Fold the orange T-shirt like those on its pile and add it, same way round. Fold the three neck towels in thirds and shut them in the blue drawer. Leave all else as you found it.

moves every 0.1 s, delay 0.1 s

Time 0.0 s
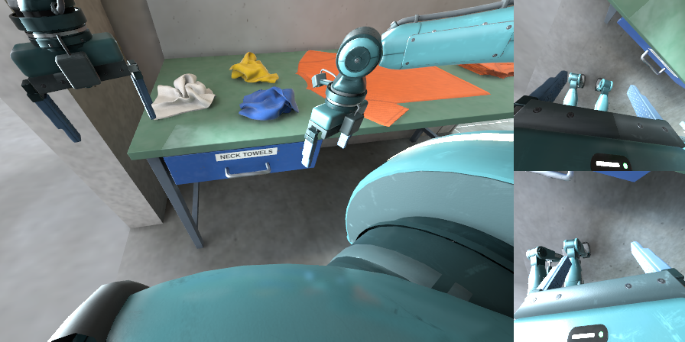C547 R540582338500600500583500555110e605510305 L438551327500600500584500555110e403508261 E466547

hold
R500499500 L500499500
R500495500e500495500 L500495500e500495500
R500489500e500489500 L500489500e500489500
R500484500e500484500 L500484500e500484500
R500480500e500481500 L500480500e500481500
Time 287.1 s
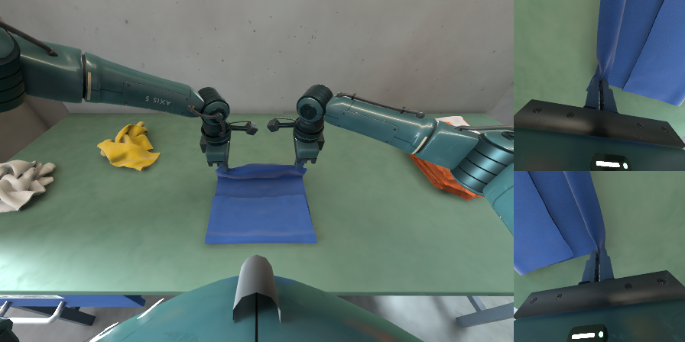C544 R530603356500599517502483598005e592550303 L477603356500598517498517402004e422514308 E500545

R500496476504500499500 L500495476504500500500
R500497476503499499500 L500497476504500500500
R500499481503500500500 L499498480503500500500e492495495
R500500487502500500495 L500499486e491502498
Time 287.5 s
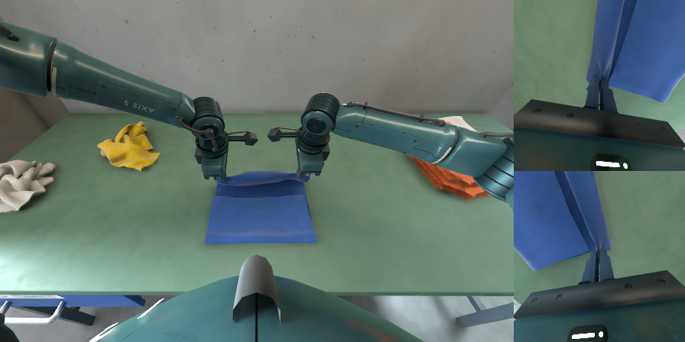C544 R530602347501597522501478597005e596550301 L476602347500597523498523403004e420509306 E500545

R500500493 L500500493500500500500e495504500
hold
hold
hold
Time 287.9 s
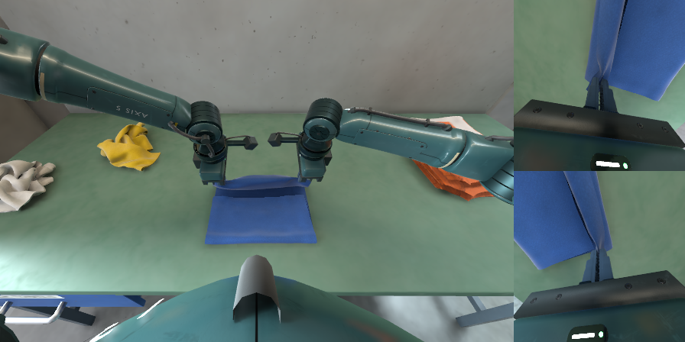C544 R530602344501597523501477597003e598551299 L476602344500597523498523403004e417510305 E500545

hold
hold
R500501496501500500500 L500501496501500500500
R500502492502500500500 L502503490502501500500e494509501
R500503489503500500500 L506505485501502500500e478542505
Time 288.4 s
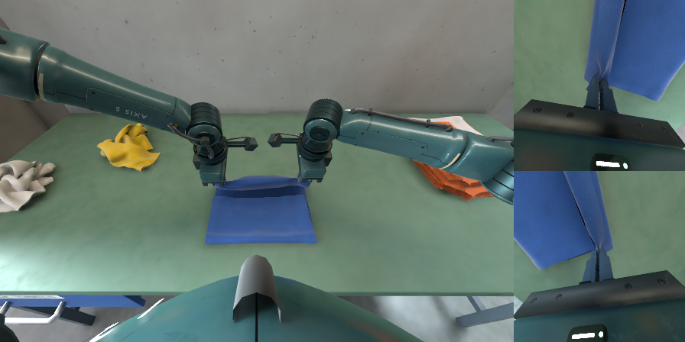C544 R530602342501597524502476597003e599551299 L477602342500597525497525403004e416511305 E500545

R500503490503500500500 L502503489502500500500e464572503
R499503490502500500500 L497502493504499500500e470574498
R499503488502500500500e502501498 L496502492504498500500e481564494
R500505485503500500500 L498504487504499500500e489560491
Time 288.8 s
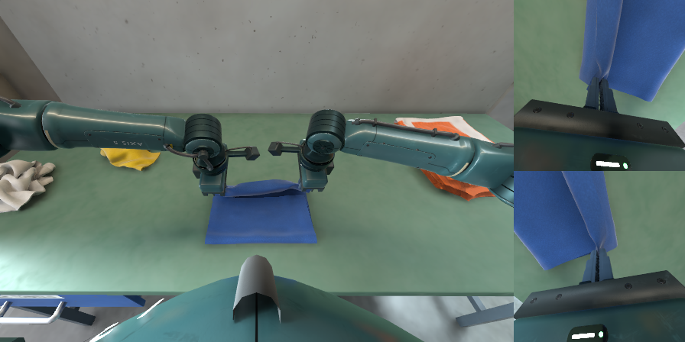C544 R530603338500596528502472596003e600551298 L477603338500596528497528404004e406533306 E500545

R500507483505500500500 L499507483504499500495e492558488
R500509481505500500500 L499508482505499500500e498551487
R500509481504500500500 L500509482505500500500e500544486
R500510482504500499500 L500510481504500500500e500539485
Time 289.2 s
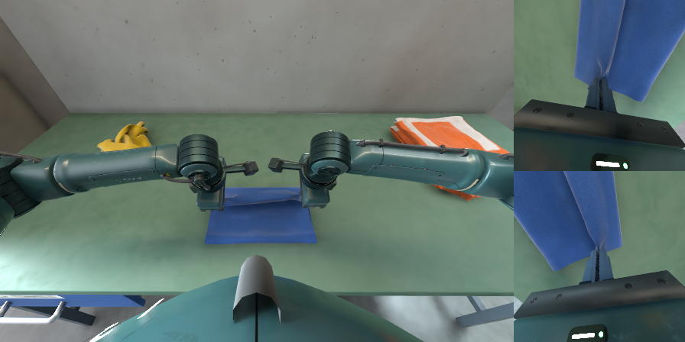C544 R529606331500594534502466594003e603553296 L476606331500594534499534406003e402557301 E500545

R501512483503500499500 L500511482503500500500e501532486
R501513484503500500500 L500512483503500500500e503526487
R500513485503500500500 L500513485503500501500e501524487
R499511487503500500500 L500512487503500501500e502519489
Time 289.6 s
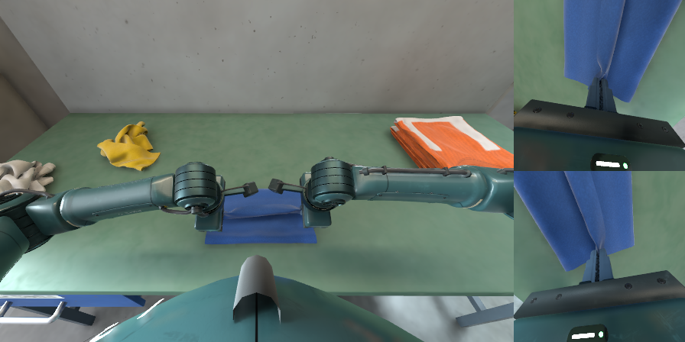C544 R530612322501592539501461592003e604557293 L476612322500592539499539408003e402575293 E500545

R500510490502500500500 L500511490502500500500e500515490
R501508493 L500508492502500500500e499511492
R500506495501500500500 L500505495e500507494
L500503498
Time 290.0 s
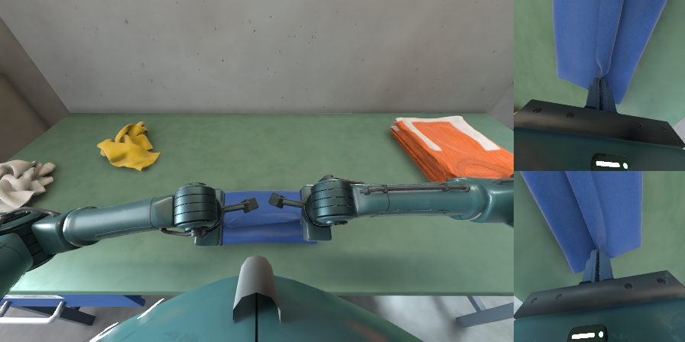C544 R529615319501591540502460591003e604559292 L476615319500591541499541409003e402579290 E500545

hold
R500501500
hold
R500500500500500500510 L500500500500500500510
R500500500499500500504 L500499500499501500504
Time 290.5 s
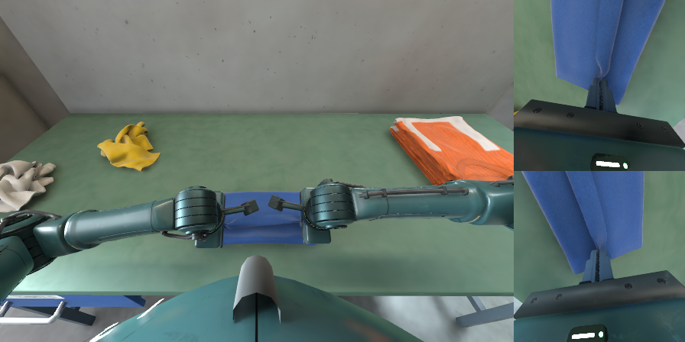C544 R529616319501591541502459591003e604560292 L476616319500591541499541409004e403580290 E500545

R501500499497500500510 L500499499497501500505
R501499497496500500500 L499498497496501500500
R501499495495500500509 L499498495495501500510
R501500493493500500500 L499499493493503500500
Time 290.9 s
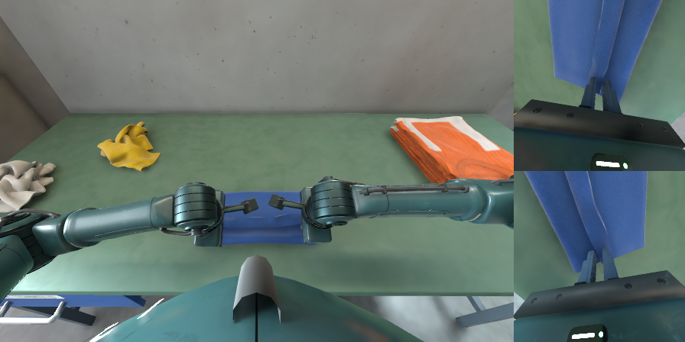C544 R530616318501593538502462593013e604560292 L476615318500593538497538407013e402579290 E500545

R501500490491500500505 L500501490491504501505
R500501487491500500500 L500501487490504501500
R500501485491500500500 L500501485491505501500
R499501484491500500500 L500501484492506501500
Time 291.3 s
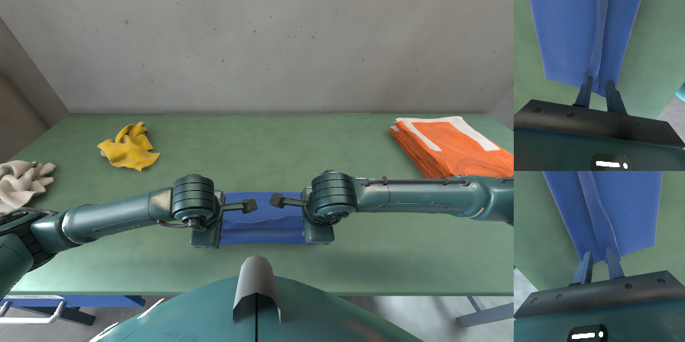C544 R530616313501597525501475597025e604559292 L476615313501597524491524403025e402579290 E500545

R500500483492500500500 L500501484492507502500
R500500483493500500500 L500500484493507502500
R500500484493500500500 L500500484493507501500
R499500486493500500500 L500500485493508501500
